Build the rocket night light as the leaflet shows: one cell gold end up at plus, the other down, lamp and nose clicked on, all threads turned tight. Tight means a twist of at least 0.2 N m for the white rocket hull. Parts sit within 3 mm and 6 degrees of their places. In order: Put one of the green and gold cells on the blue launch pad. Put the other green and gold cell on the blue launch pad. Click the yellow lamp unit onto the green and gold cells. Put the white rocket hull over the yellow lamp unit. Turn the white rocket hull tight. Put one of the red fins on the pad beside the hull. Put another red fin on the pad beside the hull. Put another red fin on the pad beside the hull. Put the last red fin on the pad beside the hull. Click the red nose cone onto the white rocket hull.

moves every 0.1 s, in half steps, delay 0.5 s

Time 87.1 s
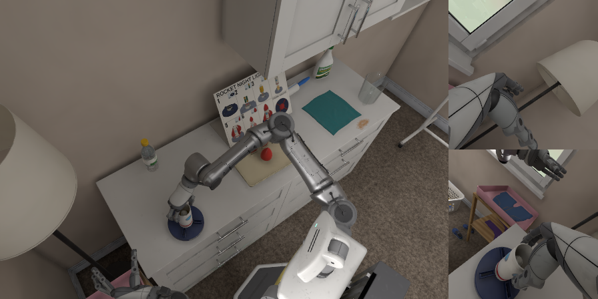C556 R465799373500600500432500427066t512510634i525592636m507592635r489543571e557741436 L421754312450495587587503550104t509510633i525388635m507387635r489387631e487724208

R502498500500502502500t501504500i500495500
R502498500500502500500t500499500i500499500m501500500
R504498502500504500500t500510499i500495499m500496499r500500499
R504498502500512500500t501522497i499490499m500491498r500500497
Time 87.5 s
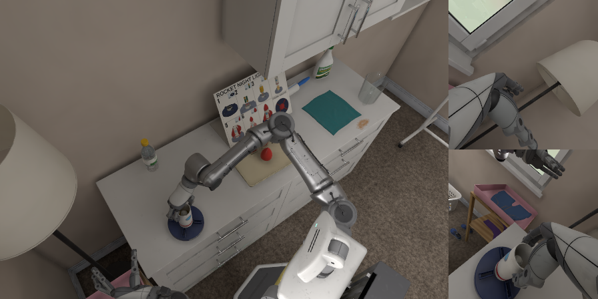C556 R465799374501600500430501429058t512513634i525588636m507588635r489543571e557741436 L420754312450495587587503550104t509510633i525388635m507387635r489387631e486724208

R504498500500524500500t502530494i499486498m499486497
R504498500500548500500t502527494i498485498r500500497e512440479
R502498500502570500500t502529493i498483497m500484496r500500497
R504498500502584502500t502529493r500500497e502432462
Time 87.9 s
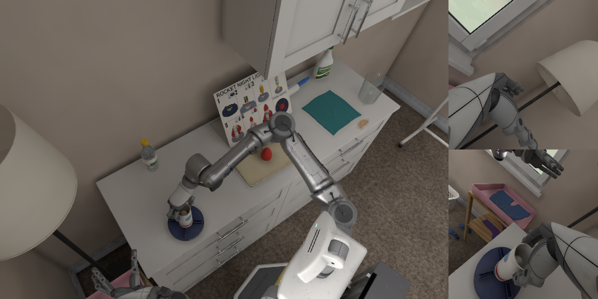C556 R464799374500600500428500430055t513515634i526586636m507586635r489543571e558740436 L421754312450495587587503550104t509510633i525388635m507387635r489387631e486724208

R504500500500592502500t502529493m500485496r500500497
R504500500500600502500t502529493r500501497e471468455
R502500500500606500500t502529493r500501497
R502500500502608500500t502529493e443468419
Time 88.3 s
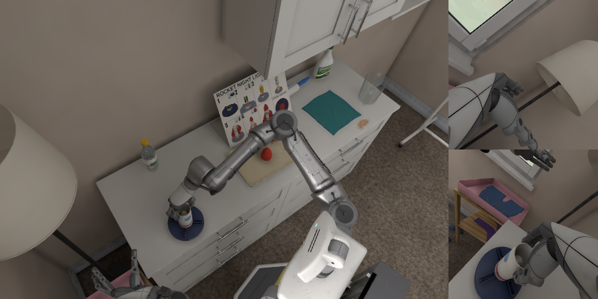C556 R465799374501600500416501446050t513518634i526585636m506584635r489543568e559733434 L421754312450495587587503550104t509510633i525388635m507387635r489387631e486724208

R502498500504610500500t502530493r500501498
R502498500504610500500t503530493i498485497e435476396
R502498500502610500500t503530493r500501499
R502498500502610500500t503531493r500502499
